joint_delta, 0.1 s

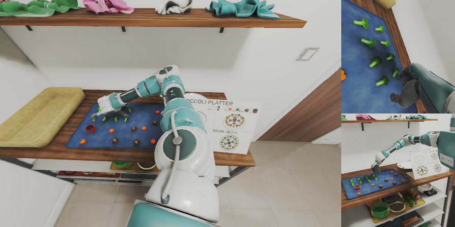R joints 71 73 -93 94 40 -79 78, 485 -505 74, -26 -23 -94, 65 -76 0, 25, tips 15 20 124, 15 75 126, 6 44 74, -10 40 66, -22 39 59. Torso joints 780. Base. Head -76 48. Camera 72 -83 639, 16 -65 -75, -97 -24 0

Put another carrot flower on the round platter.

R494410505492478458492501t499500500i500500500m500500500r500500500l500500500 B500500500
